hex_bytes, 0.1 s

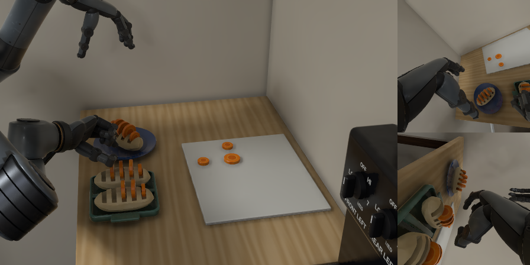R -179 637 1028, 86 50 7, -3 -8 100, 29, tips 17 15 108, 27 78 109, 6 44 74, -13 40 66. L -214 450 1177, 0 100 0, -83 0 -56, 96, tips 17 13 122, 29 -106 123, 6 -107 125, -18 -107 121. Base. Camera 1637, 0 50 87, 100 0 0

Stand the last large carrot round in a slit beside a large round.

7BB8318748688B784EB0D800800800800800800800800800800800800800800800800800800000800800800800800800800800800800800800800800800
